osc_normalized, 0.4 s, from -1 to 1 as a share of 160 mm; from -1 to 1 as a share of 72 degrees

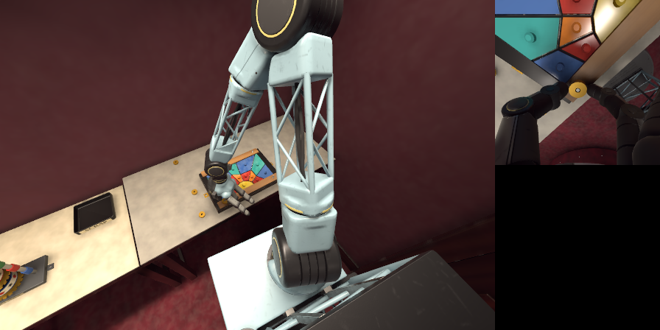R 433 105 917, 0 -1 -100, -71 -71 1, 28, tips 0 -27 176, 30 124 157, 0 25 178, -30 124 157. Base. Head -24 52. Camera 9 173 1705, 57 -25 -79, -40 -92 0

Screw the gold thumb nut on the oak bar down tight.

[0.000, 0.000, 0.000, 0.000, 0.000, -0.146, 0.86, 0.000, 0.007, 0.000, 0.000, 0.000, 0.000, 0.000, -0.005, 0.002, 0.000, 0.000, 0.000, 0.000, 0.000, 0.000, 0.000, 0.000]
